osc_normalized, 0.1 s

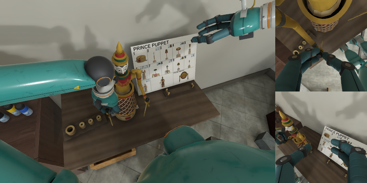R 442 -111 465, 55 59 -59, 74 -68 1, 48, tips 0 -33 146, 12 32 147, -12 32 146. L 336 227 239, 7 6 -100, -58 -81 -9, 5, tips 0 11 145, 12 -11 147, -12 -12 146. Base. Camera 87 169 709, 55 -13 -82, -18 -98 3

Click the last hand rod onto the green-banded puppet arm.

[0.000, 0.000, 0.000, 0.000, 0.000, 0.000, 0.23, 0.000, 0.000, 0.000, 0.000, 0.000, 0.000, 0.000, 0.000, 0.000, 0.000, 0.000, 0.000, 0.000, 0.000, 0.000, 0.92, 0.000, 0.041, 0.015, 0.000, -0.034, 0.012, 0.000, -0.027, 0.008, 0.000, 0.000, 0.000]
